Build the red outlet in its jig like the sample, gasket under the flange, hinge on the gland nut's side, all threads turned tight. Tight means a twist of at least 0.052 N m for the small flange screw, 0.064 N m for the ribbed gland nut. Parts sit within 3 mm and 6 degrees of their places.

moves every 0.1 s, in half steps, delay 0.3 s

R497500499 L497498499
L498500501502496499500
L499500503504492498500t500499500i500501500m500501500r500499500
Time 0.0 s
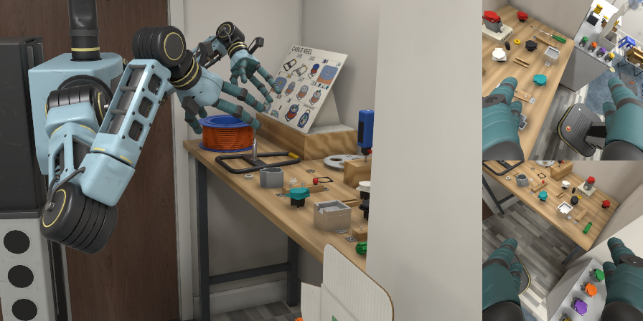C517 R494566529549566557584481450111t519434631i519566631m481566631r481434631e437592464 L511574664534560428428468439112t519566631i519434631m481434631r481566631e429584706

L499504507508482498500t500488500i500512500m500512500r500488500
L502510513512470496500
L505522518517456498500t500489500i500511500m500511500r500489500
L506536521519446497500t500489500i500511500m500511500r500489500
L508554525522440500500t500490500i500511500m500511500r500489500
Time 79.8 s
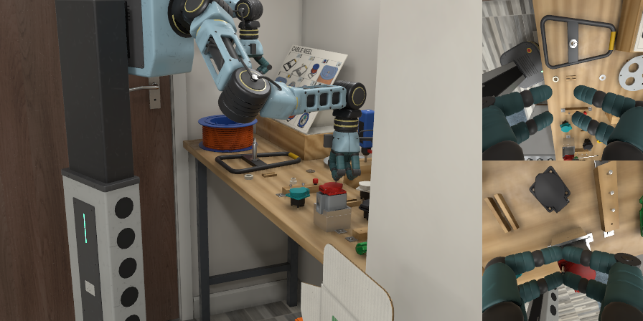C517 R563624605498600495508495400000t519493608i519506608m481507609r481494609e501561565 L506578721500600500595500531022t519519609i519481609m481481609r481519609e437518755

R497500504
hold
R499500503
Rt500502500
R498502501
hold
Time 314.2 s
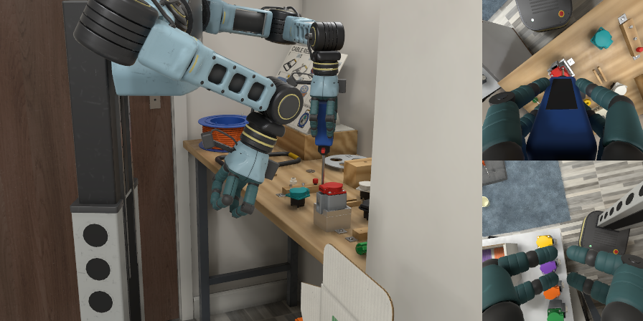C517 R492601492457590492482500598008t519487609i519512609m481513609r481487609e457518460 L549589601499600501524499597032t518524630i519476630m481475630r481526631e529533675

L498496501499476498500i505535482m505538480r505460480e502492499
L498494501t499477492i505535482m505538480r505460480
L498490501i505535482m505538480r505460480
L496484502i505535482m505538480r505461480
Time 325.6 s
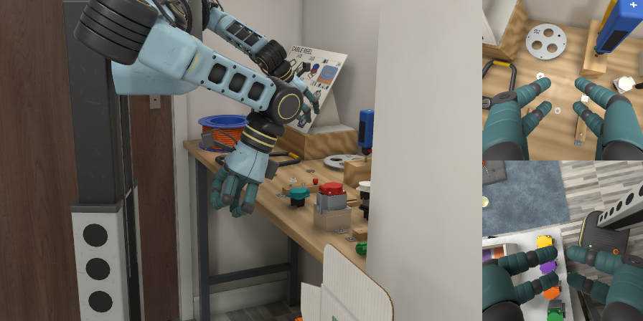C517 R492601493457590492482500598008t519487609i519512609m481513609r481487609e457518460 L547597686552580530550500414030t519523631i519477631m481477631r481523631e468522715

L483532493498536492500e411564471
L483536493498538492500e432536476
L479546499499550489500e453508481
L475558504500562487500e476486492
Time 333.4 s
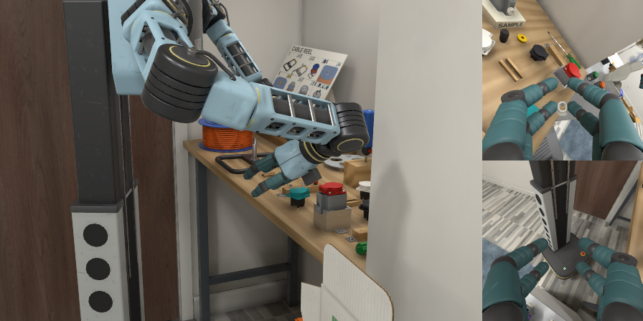C517 R510595524439558553566500576038t519474631i519528632m481527631r481472632e478540465 L541605638549548428462437432012t519514631i519486631m481486631r481514631e474526715

R545498580535570511500i500501500 L494482377453486522500m500503500
R542498579536570509500t500499500r500499500 L496484377453486522500r500498500
R541500578537570506500 L496486377450486521500e535604449
R541500578538568503500 L496490377449484519500e531610437
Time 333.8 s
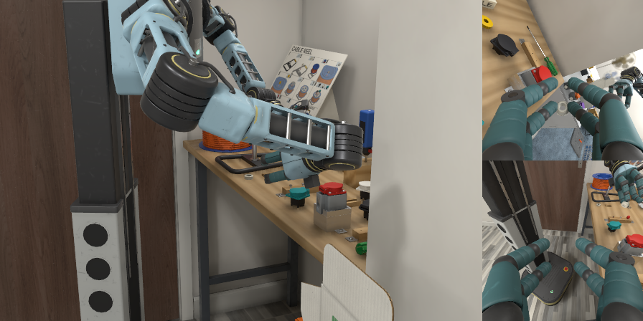C517 R520594539459539583590500544032t519476631i519525631m481524631r481476631e477543465 L540601617550535420477417449012t519514631i519486631m481486631r481514631e481535712

R539502572536566500500 L496494381449484519500m500502499
R534504568533564499500 L495494388451484518500
R528504555528554497500 L497496405456486515500r500497499
R519504542521542496500 L494498427465490511500
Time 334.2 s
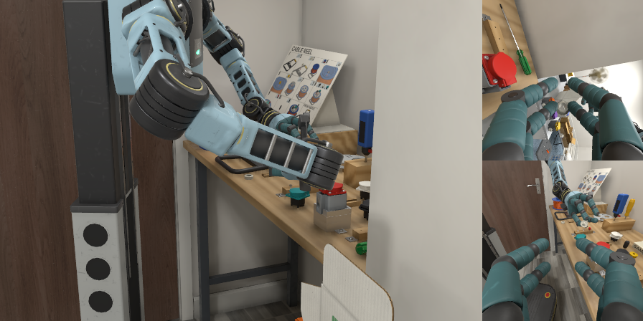C517 R527593551490519598599499510033t519475631i519525631m481525631r481475631e473546466 L540599598553519417489405471012t519514631i519486631m481486632r481515631e487550705

R512502528512528496500 L496498453477494507500m500502499
R504502516 L496498475r500497499
R500500509502508499500
R497500504
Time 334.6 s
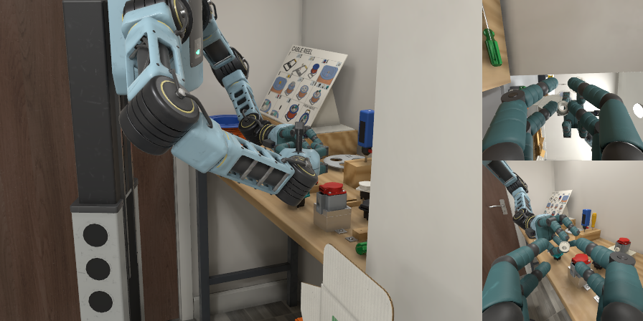C517 R533593561519503598598500481033t519475631i519525631m481525631r481475631e469553468 L540598582558503419499400495012t519514631i519486631m481486631r481514631e491565694

L498500501m500502499
hold
Lr500497499
hold
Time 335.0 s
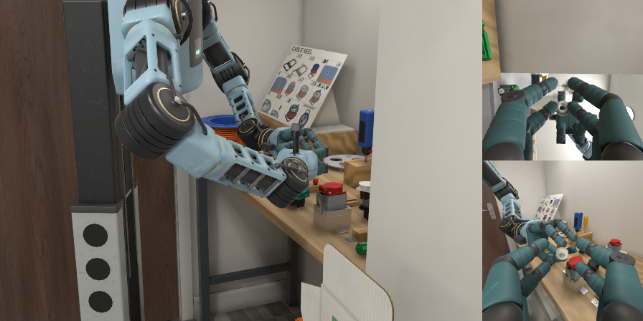C517 R534593562526500597597500474033t519475631i519525631m481525631r481475631e468554469 L540597578559500419501400500012t519514631i519486631m481486631r481514631e491567691

Lm500502499
L499500503
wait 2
L498500501
hold
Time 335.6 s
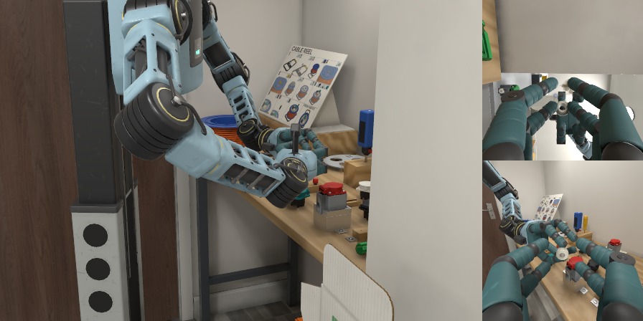C517 R534593562526500596596500474033t519475631i519525631m481525631r481475631e467554469 L540598579559500419501400500012t519514631i519486631m481486631r481514631e491567691

hold
R501498506
R502498513
R505498524
R507498532500498500500
R507498537 Lr500497499
R507496537
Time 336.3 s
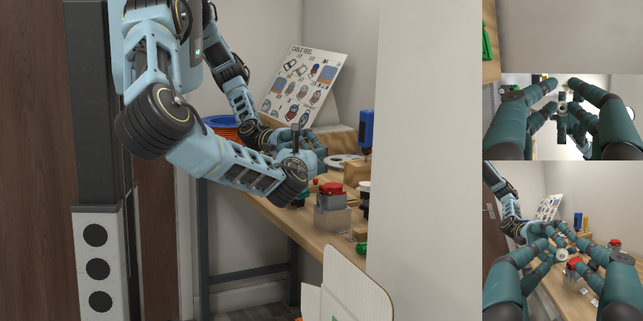C517 R534593563526500596596500474033t519475631i519525631m481525631r481475631e468555469 L540598579559500419501400500012t519514631i519486631m481486631r481514631e491567691

R505498529 Lr500497498
R502498521 Lm500503500
hold
hold
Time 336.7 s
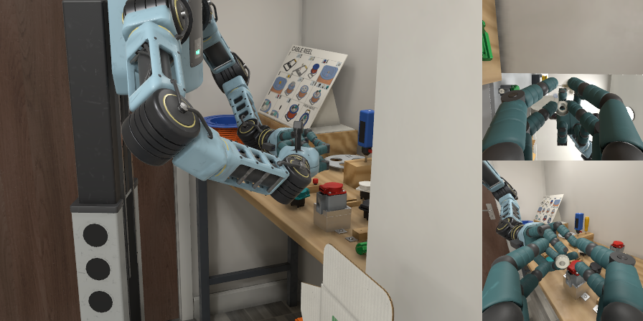C517 R536593567525500597597500475033t519475631i519525631m481525631r481475631e470557471 L540598579559500419501400500012t519514631i519486631m481486631r481514631e491567691

R499500503
Rt500505500i500495500m500495500r500505500
Lr500498500
Rt500505500i500495500m500495500r500505500 Lm500503499
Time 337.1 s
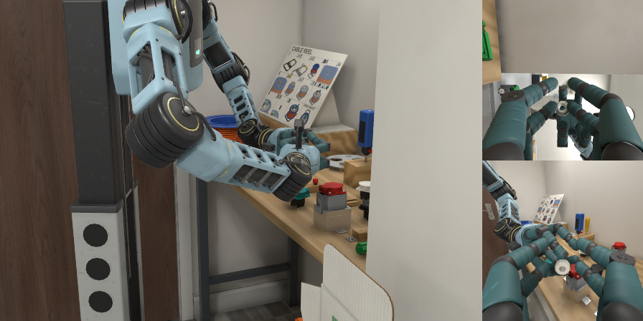C517 R536593570525500597597500475033t519475631i519525631m481525631r481475631e471559472 L540598579559500419501400500012t519514631i519486631m481486631r481514630e491567691

Rt500505500i500495500m500495500r500505500
Rt500505500i500495500m500495500r500505500
Rt500506498i500491497m500491497r500510497
Rt500502500i500498500m500497500r500503500
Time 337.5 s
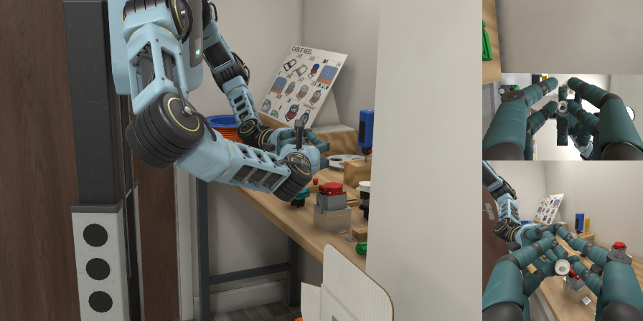C517 R536593571525500597597500475025t519480631i519521631m481521631r481479631e471559472 L540598579559500419501400500012t519514631i519486631m481486632r481514631e491567691

Rt500505498i500492497m500490497r500510497
Rt500509496i500486494m500483493r500517493
Rt500499501i500502501m500498500r500502500 Lm500503499
Lm500503498
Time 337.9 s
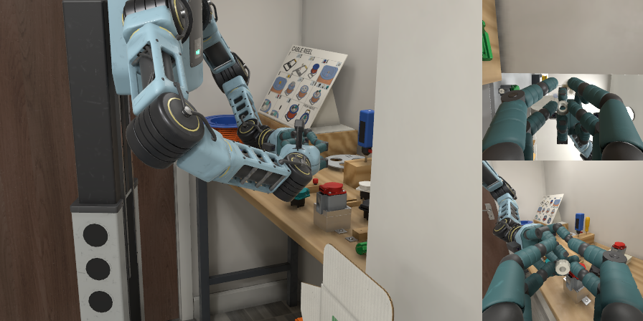C517 R536593571525500597597500475012t519485630i519514630m481517631r481483631e471559472 L540598579559500419501400500012t519514631i519486631m481486631r481514631e491567691

hold
Lr500497500
Rr500503499 Lm500502499
Rm500497499r500504499
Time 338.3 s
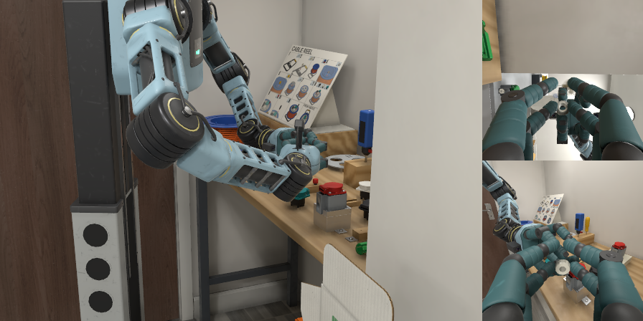C517 R536593571525500597597500475007t519487630i519511629m481517631r481483632e471559472 L540598579559500419501400500012t519514631i519486631m481486631r481514631e491567691

hold
Rm500496499r500504499 Lr500497499
Rr500505499 Lt500503500i500496500m500499500r500500499
Rr500505498 Lt500508500i500492500m500493500r500506499
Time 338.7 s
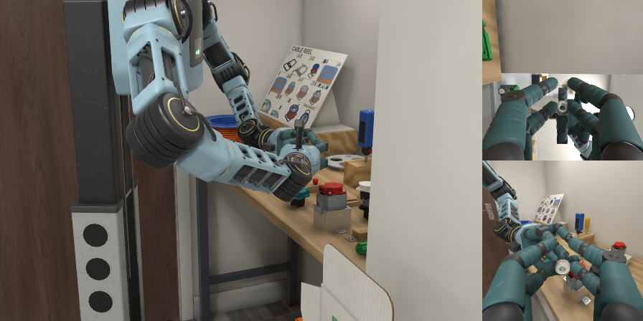C517 R536593571525500597597500475014t519485631i519515631m481517632r481483632e471559472 L540598579559500419501400500012t519514631i519486631m481486631r481514632e491567691

Rm500495499 Li500492500m500491500r500508499
Rr500505498 Lm500493500r500508499
Rr500505498 Lr500504500
Rm500494498
Rr500506498
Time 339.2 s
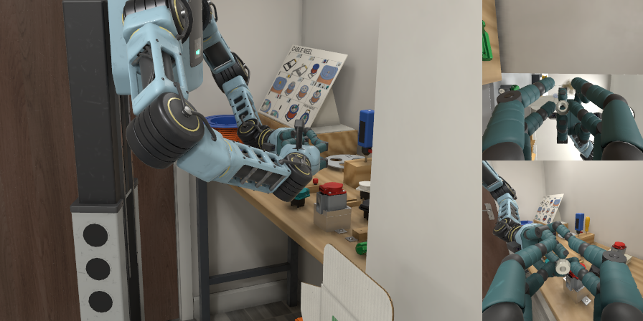C517 R536593571525500597597500475014t519485631i519515631m481517632r481483631e471559472 L540598579559500419501400500023t519520631i519481631m481481631r481518631e491567691

hold
Rm500493498 L499500503
L496498511
Rm500493497 L496498522
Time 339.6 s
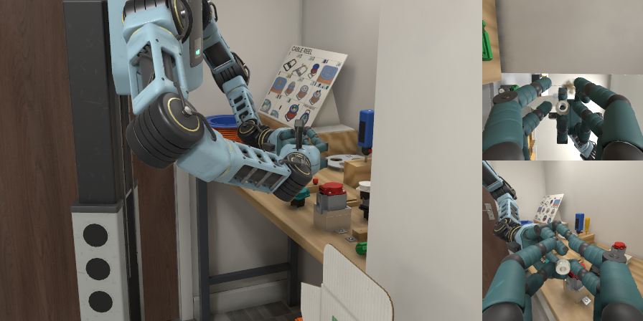C517 R536593571525500597597500475014t519485631i519515631m481517632r481483631e471559472 L540598579559500419501400500028t519522631i519478631m481478631r481522631e491567691

R497498504500502500500r500507498 L493498539502500499500
R497498504500504500500 L490498552505502497500
R497498504500506500500m500492497 L491498549
R497498504e507492496
R497500504e512488494 L497500517504502498500t500494500i500506500m500504500r500496500
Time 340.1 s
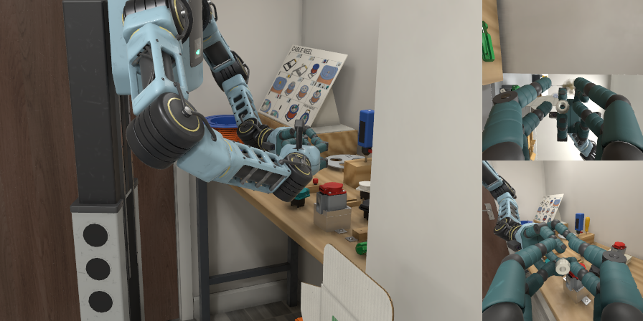C517 R536593571526500597597500474014t519485631i519515631m481517631r481483631e471559472 L540598581559500419501400500028t519522631i519478631m481478631r481522631e490566693

R497502508500510500500r500508498e504494496 L502500517513508495500
R496504513500520500500 L505500524526514489500m500504500r500496500
R494508523500530500500m500492498 L512500528540522482500t500496499i500505499m500504500r500496500
R493510530500538500500r500509498 L516500523548528476500t500497500i500503500m500504500r500496500
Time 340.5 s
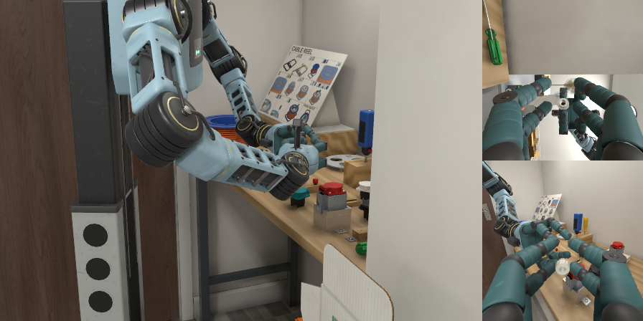C517 R536593571528500596596500472014t519485631i519515631m481516631r481483631e471558472 L539598587558502419500400498028t519522631i519478631m481478631r481522631e489561697

R493518535498542501500m500491498 L522502518555532472500t500498500m500504500r500496500
R494524537498544501500r500509497 L525502514556534469500t500497499i500506498m500505499r500495499
R494534537498544501500m500491497 L529504512556534465500t499500500i500501500m500502500r500499500
R496540536498544501500 L529506512555534463500t500501500e504492503
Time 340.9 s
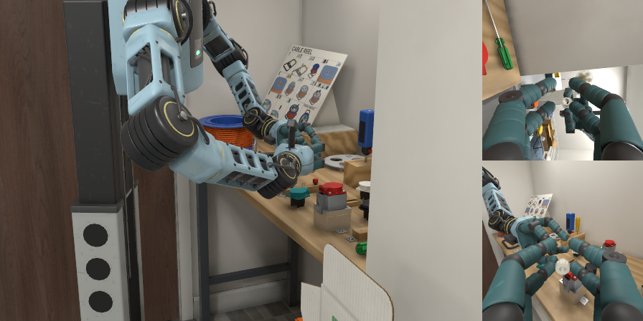C517 R536593573537500593593500463014t519485631i519515631m481517631r481483632e467561473 L540598590553510416493401484015t519515631i519484631m481482631r481517631e490556701

R496548536498546501500m500490497 L529508512553534460500t500501501i500498501e501502497
R496556536498546501500m500490496r500509496 L527512513553534458500
R493566535498546501500r500510496 L527514513549534455500
R493572535498544501500 L527518513548534453500
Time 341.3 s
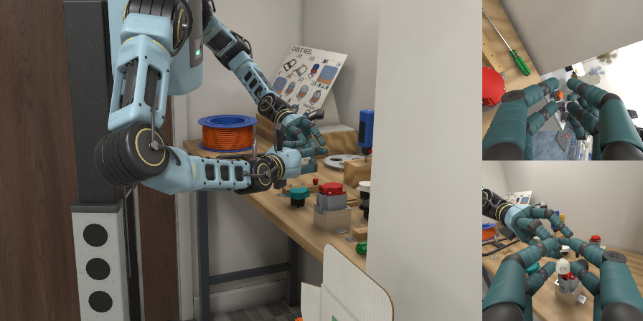C517 R536598580559500581581500441014t519485631i519515631m481517632r481484632e454572483 L545599592539530413470415457010t518514631i519487631m481486631r481514631e492551703

R495576534498542501500 L529520512544534451500
R497578533498540501500 L528522511542534450500
R496580531499538503500m500490496 L526524512540534446500
R495580530499536503500r500511496 L525528510537532445500
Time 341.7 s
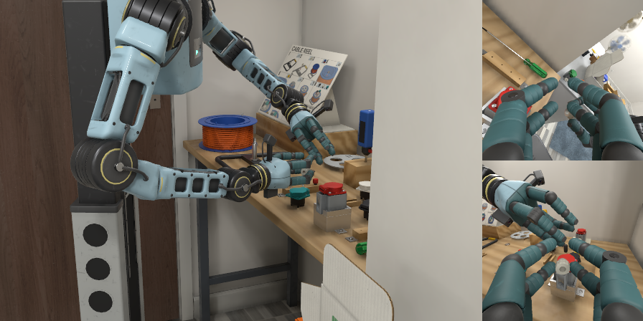C517 R536607585577501564564500423014t519485631i519515631m481516631r481483631e438581504 L549602594532545417443439445012t519514631i519486631m481486631r481514631e494551702

R495576525499532503500 L522528509534530447500
R495570521499528503500m500489496 L520528508529528452500
R495554516501520502500 L514522506523522461500
R496540511500514500500 L509516504517516471500
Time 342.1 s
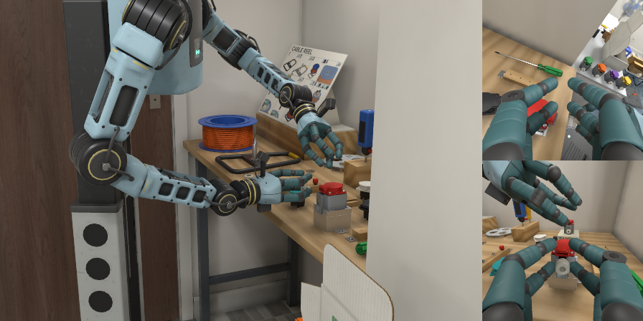C517 R536620589588501547547500412014t519485631i519515631m481516631r481483631e431583526 L553606596531554422421470447012t519514631i519486631m481486631r481514631e497551700

R496522506500508500500 L503510501510510484500
hold
Rr500512495
hold
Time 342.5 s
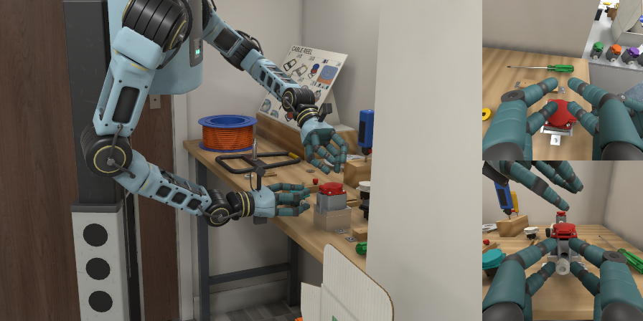C517 R536629592593502536536500407014t519485631i519515631m481516631r481484631e433583538 L556610598534557425410496456012t519514631i519486631m481486631r481514631e499551699

hold
Rm500488496
hold
R498500496r500512496 L498498496
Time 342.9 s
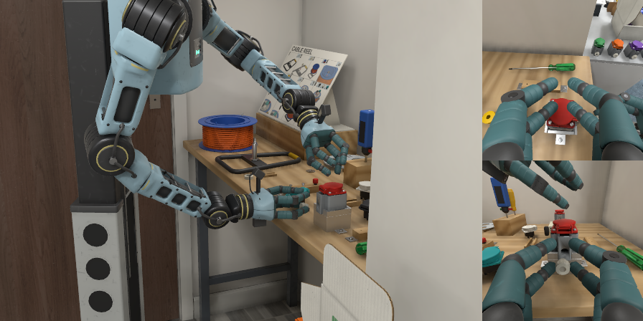C517 R536631592594502534534500406014t519485631i519515631m481516631r481484631e433583540 L556610598534558426409500458012t519514631i519486631m481486631r481514631e499551699

R499500494
L497498495
Rm500487496r500513496 L498498496
hold
hold
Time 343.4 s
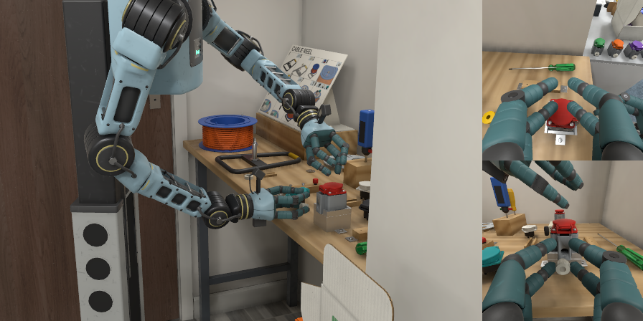C517 R536631592594502534534500406014t519485631i519515631m481516631r481484631e433583540 L556610598534558426409500458012t519514631i519486631m481486631r481514631e499552699

R500498500 L499502498
R504500500r500513495 L499508498
R512500501501500497500 L499518498
R517500503503500496500 L502526499
R521498505502500495500m500486495 L502530499
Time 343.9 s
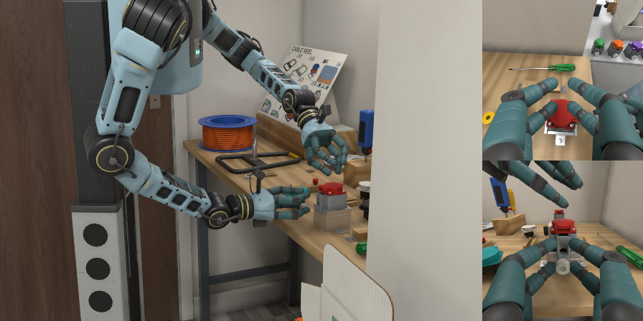C517 R536631592594502534534500406014t519485631i519515631m481516632r481484631e433583540 L556610598534558426409500458012t519514631i519486631m481486631r481514631e499552699

R522498504502500495500 L502528499
R521498505r500514495 L500524500
R517500503 L497518499
R513500503 L497512499
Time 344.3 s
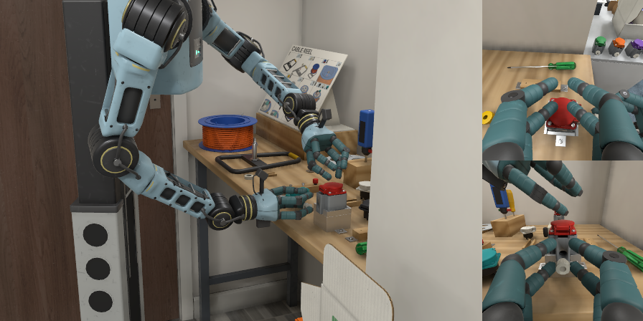C517 R539631592594500534534500406014t519485631i519515631m481516632r481484631e436584540 L557614598534557426409500458012t519514631i519486631m481486631r481514631e500553698

R507500501m500486494 L497510499
Rr500514494 L497510499
Lm500500501r500500501
Rm500486494
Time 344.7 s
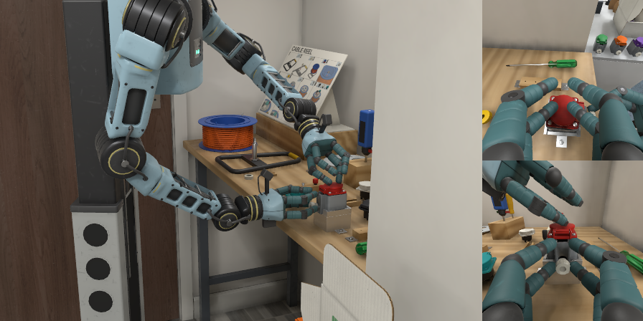C517 R542631593594499534534500406014t519485631i519515631m481516632r481484631e439585541 L557616598534557425409500458012t519514631i519486631m481486631r481514631e500554697

hold
Rm500485494
hold
hold
Rr500515494 Lr500501501
R502500499
hold
hold
R502500499
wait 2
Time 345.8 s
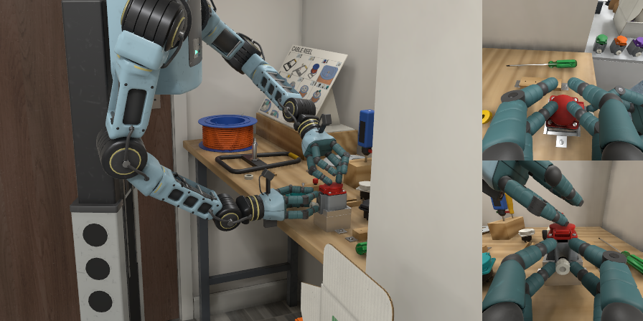C517 R542631594594499534534500406014t519485631i519515631m481516631r481484631e440585541 L557616598534557425409500458012t519514631i519486631m481486631r481514631e500554697

R504500498m500484494
R504500500
R506500499r500516494
R507500501
R507500501 Lr500502501
R507500501
R507500501
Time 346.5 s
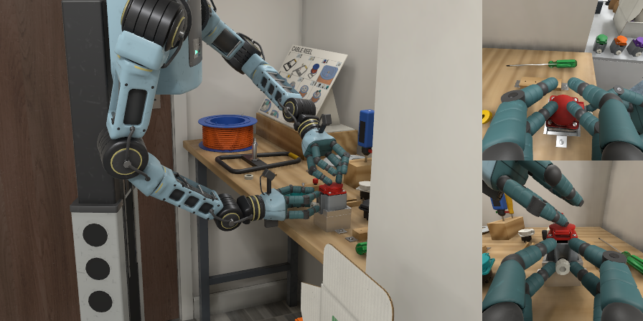C517 R543631594594499534534500406014t519485631i519515631m481516631r481484631e440585542 L557616598534557425409500458012t519514631i519486631m481486631r481514631e500553697

hold
hold
R504500498503500501500
R504500496516500505500
R504500494532500511500
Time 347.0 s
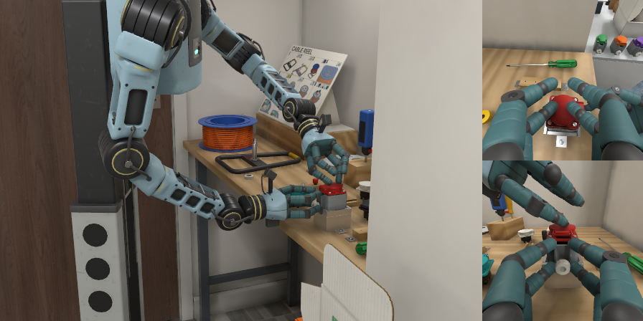C517 R543631594594499534534500406014t519485631i519515631m481516631r481484631e441585542 L557616598535557425409500458012t519514631i519486631m481486631r481513631e500554697

R505502493544500516500m500483494
R506502490549500518500r500517493
R506502490552500519500 Lr500503501
R506502490552500519500
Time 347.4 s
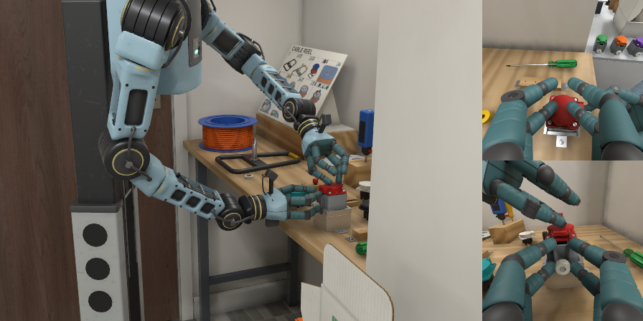C517 R544631594594499534534509406014t519485631i519515631m481516631r481484631e441586541 L557616598535557425409500458012t519514631i519486631m481486631r481513631e500554697

R504504491552500519500m500483493
R504504491552500519500
R504504491552500519500
R505506493553500520500
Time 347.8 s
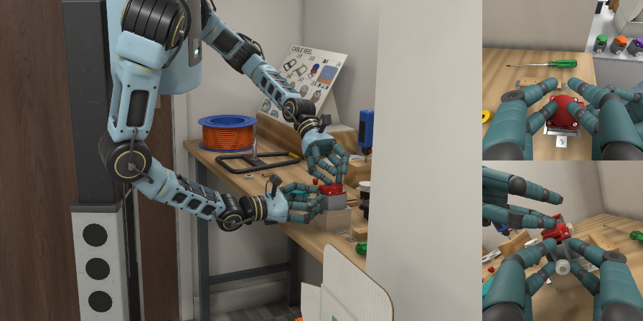C517 R544631592594499534532537412014t519485631i519515631m481516631r481484631e442586539 L557616598535557425409500458012t519514631i519486631m481486631r481514631e500554697

R505506493553500520500
R505506493553500520500
R505506493552502519500
R505508493552502519500r500518493
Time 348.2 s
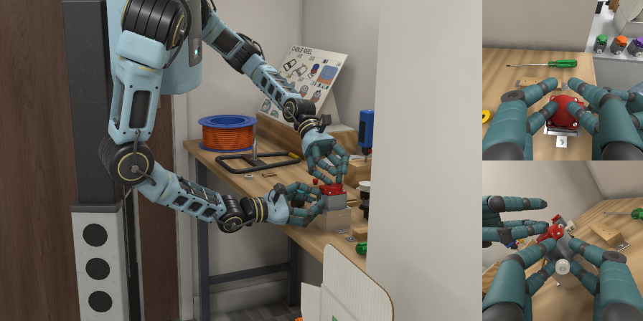C517 R544632591594500534527562426014t519485631i519515631m481516631r481484631e443587536 L557616598535557425409500458012t519514631i519486631m481486631r481514631e500554697

R505508493552502519500 Lr500504501
R504508494552500519500
R504508494552500519500
R504508496553500520500 Lm500499500
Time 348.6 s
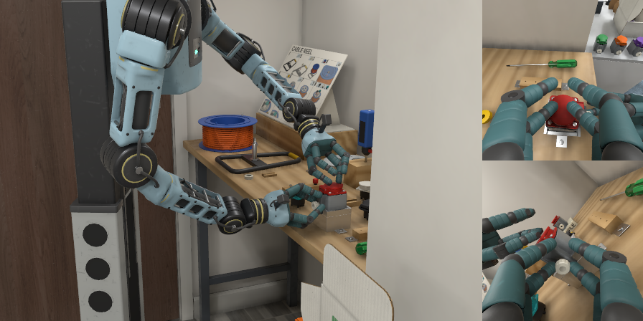C517 R545632591594500533519582446014t519485631i519515631m481516631r481484631e445588533 L557616598535557425409500458012t519514631i519486631m481486631r481514631e500554697

R504510496553500520500
R504510496550500519500 Lr500503501
R503508496536502513500m500483492 Lr500504501
R504504498522502509500
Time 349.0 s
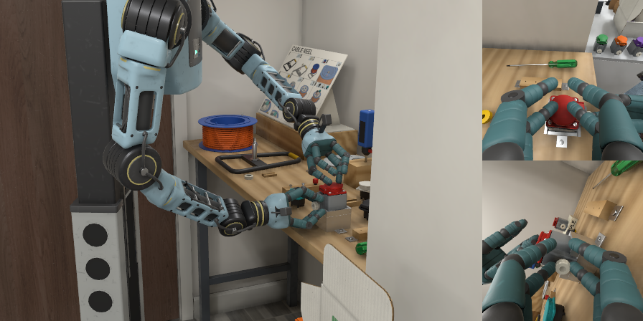C517 R545634590594500534510595471014t519485631i519515631m481516631r481484631e447588531 L557616598535557425409500458012t519514631i519486631m481486631r481514631e500554697

hold
Rr500519492
hold
R504500498500500500500
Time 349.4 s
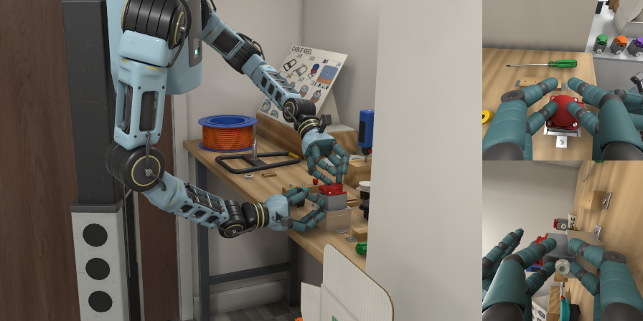C517 R545635590594501534503599489014t519485631i519515631m481516631r481484631e448589530 L557616598535557425409500458012t519514631i519486631m481486631r481514631e500554697

Rm500482493
R501500497
hold
R498502496 Lr500504502
R496502496 Lm500499501
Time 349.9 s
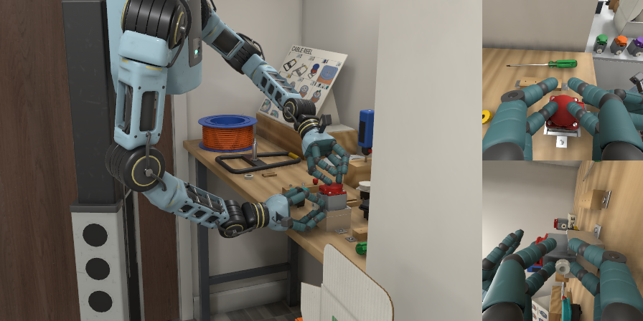C517 R545635590594501534503599490014t519485631i519515631m481516631r481484631e449589529 L557616598535557425409500458012t519514631i519486631m481486631r481514631e500554697

hold
Rm500482492
R496500496
Rr500520492
hold
Lm500498501
Rm500482492
R499500498
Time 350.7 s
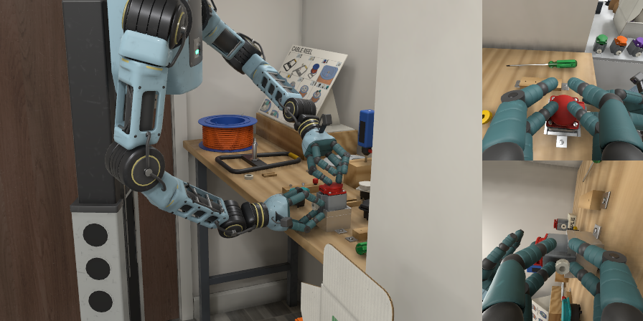C517 R545635590594501533503599490014t519485631i519515631m481516631r481484631e448588529 L557616598534557425409500458012t519514631i519486631m481487631r481514631e500553697

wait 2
Lm500497501
Rt500496500i500503500m500485493r500517492 Lr500503502
Rt500494500i500506501m500488494r500514493
Ri500505500m500489494r500513493
Rm500489494r500512493
Rm500490495r500511494
Rm500491495r500510495
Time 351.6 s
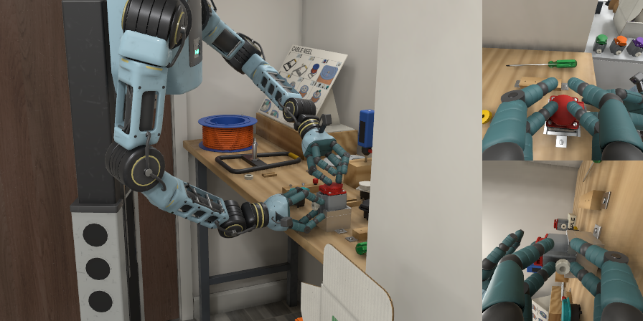C517 R545634590594501533503599490021t519481631i519519631m481516631r481484631e448589529 L557616598534557425409500458012t519514631i519486631m481486631r481514631e500553697

R496500497497500499500 L497510499502500499500
R495494498464498487500m500492496r500509496
R494488501422496470500m500493497r500508496
R493484504382496457500m500494498r500507497 Lr500504501
R490482507362498449500r500506497
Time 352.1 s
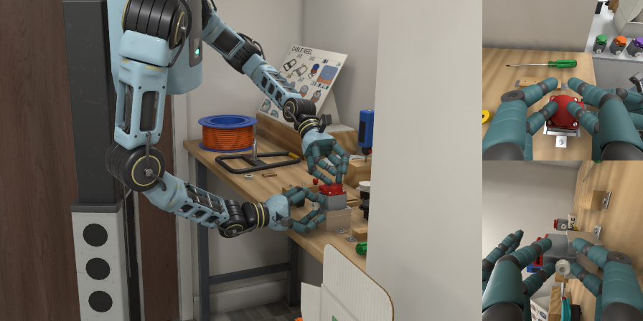C517 R545634590594501533503599489025t519479631i519521631m481517629r481484630e448589529 L557616598534557425409500458012t519514631i519486631m481486631r481514631e500553697

R488484513351498445500m500495499r500505498
R488486515349500444500m500496499r500505498
R488490520347500445500m500496499r500504499
R488496520349500444500m500497499r500503499
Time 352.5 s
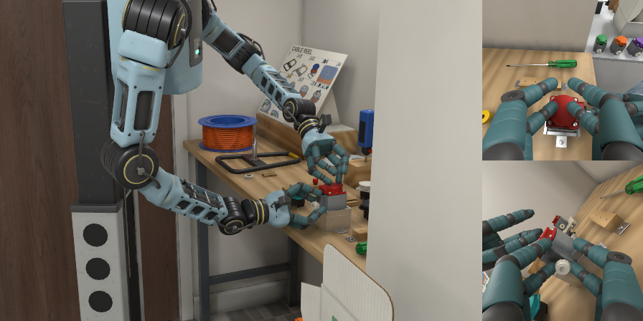C517 R545632591594500534523575438025t519479631i519521631m481517629r481483629e445588532 L557616598535557425409500458012t519514631i519486631m481486631r481514631e500554697

R488502522349500444500m500498500r500503500e486490539
R490506521349500444500r500502500e500496522
R490512521349500446500m500499500r500501500e507500510
R493514517349500446500t500504500i500497500m500499500e515502504
